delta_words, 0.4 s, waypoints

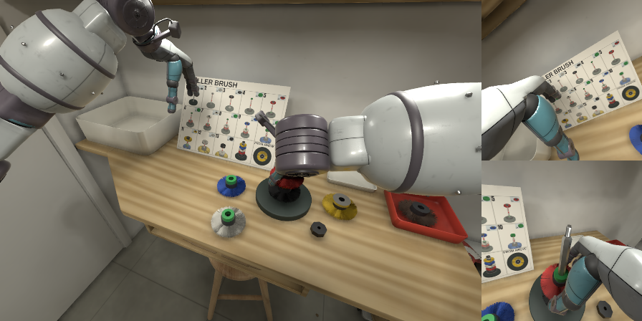R 135 362 416, -22 91 36, 85 0 53, 58, tips 21 5 153, 21 111 155, 9 56 79. L -175 212 594, 0 100 0, -25 0 -97, 119, tips 22 14 152, 30 -130 154, 6 -130 154. Camera 1251, 0 60 80, 100 0 0

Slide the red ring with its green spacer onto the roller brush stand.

R down 15 close 16t501520500i502480500m500499501 L right 0
